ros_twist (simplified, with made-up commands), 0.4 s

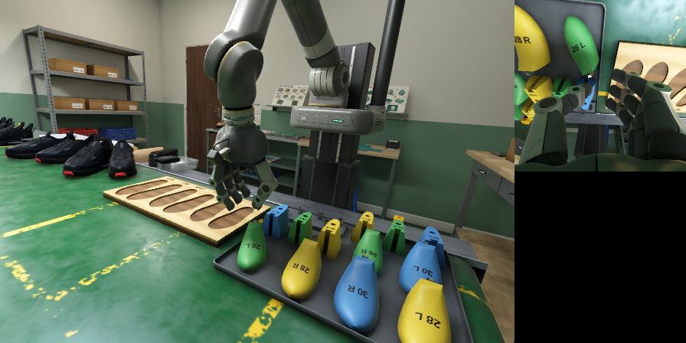R 561 41 118, -24 -3 -97, 12 -99 0, 29, tips 0 -27 176, 30 26 178, 0 25 178, -30 21 178. Base. Camera 966 358 317, -78 -57 -26, -60 80 7

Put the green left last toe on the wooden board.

twist: {linear: {x: 0.049, y: 0.067, z: -0.013}, angular: {x: 0.00, y: 0.00, z: 0.58}}
gripper: {position: 0.060}
thumb: {thumb_x: 0.000, thumb_y: -0.007, thumb_z: 0.000}
index: {index_x: 0.000, index_y: 0.012, index_z: 0.000}
middle: {middle_x: 0.000, middle_y: 0.010, middle_z: 0.000}
ring: {ring_x: 0.000, ring_y: 0.021, ring_z: 0.000}
cmd_vel: {linear: {x: 0.000, y: 0.000}, angular: {z: 0.000}}
